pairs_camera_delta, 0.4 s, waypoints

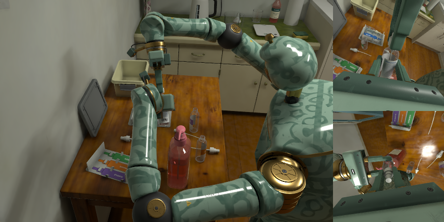R -22 -73 984, 10 99 8, 0 -8 100, 24. L -14 -14 987, 19 7 98, 98 -9 -18, 37. Base. Camera 1618, 1 -80 -60

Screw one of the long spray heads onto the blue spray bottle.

R: position x=+0 y=+1 z=+0 rotation rx=+5.5 ry=+49.8 rz=+4.0 grip=-3 | L: position x=-1 y=+0 z=-1 rotation rx=+0.1 ry=-0.1 rz=-0.5 grip=-5 | base forward=+0 left=+0 turn_left=+0.0
